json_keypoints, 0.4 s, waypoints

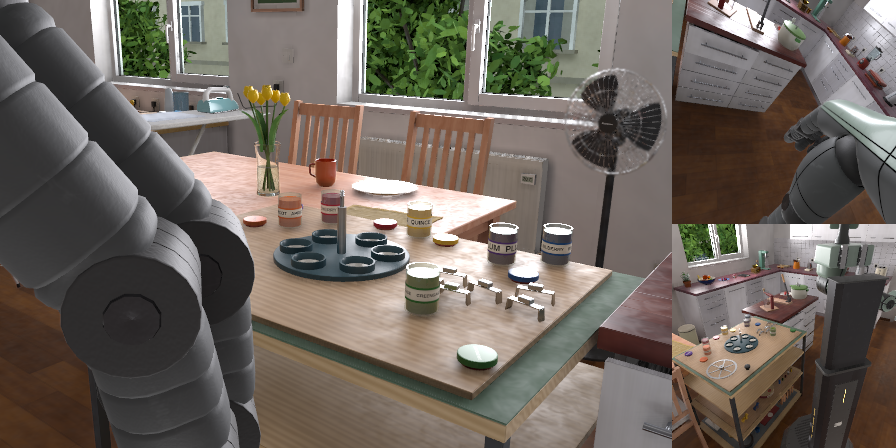R 230 -679 370, 0 0 -100, 100 0 0, 115, tips 19 -13 148, 27 125 149, 5 126 150, -16 126 145. Base. Camera 303 -818 457, 23 93 -27, 97 -24 1
{"arm": {"points": [230.3, -679.2, 490.1, 162.5, -679.2, 370.2, 297.7, -679.2, 370.0], "thumb": [19.3, -12.8, 147.5], "index": [27.3, 125.1, 149.1], "middle": [5.1, 125.7, 149.9], "ring": [-16.3, 126.1, 145.5]}, "base": [0.0, 0.0, 0.000]}

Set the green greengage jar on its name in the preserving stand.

{"arm": {"points": [228.9, -679.3, 490.3, 161.3, -679.3, 370.3, 296.5, -679.3, 370.3], "thumb": [19.3, -12.8, 147.6]}, "base": [22.6, 0.0, 0.005]}
